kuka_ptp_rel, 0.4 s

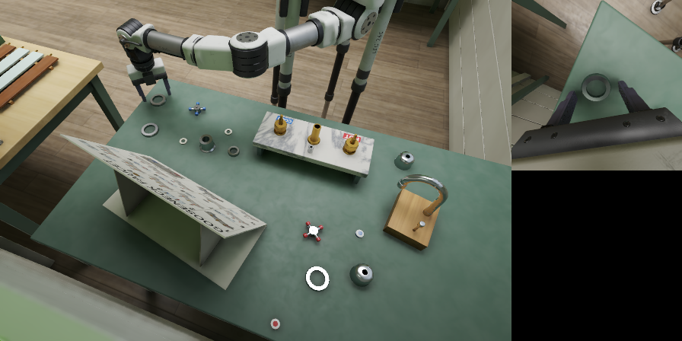R joints 54 93 97 69 84 84 39, 258 -633 29, -1 0 -100, -31 95 0, 76. Torso joints 591. Base. Camera 1040 -330 719, -54 3 -84, 6 100 0

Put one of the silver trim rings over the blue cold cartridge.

PTP_REL {A1 0.10, A2 -0.98, A3 0.61, A4 -0.30, A5 0.58, A6 -0.85, A7 0.69}
GRIP(35.8)
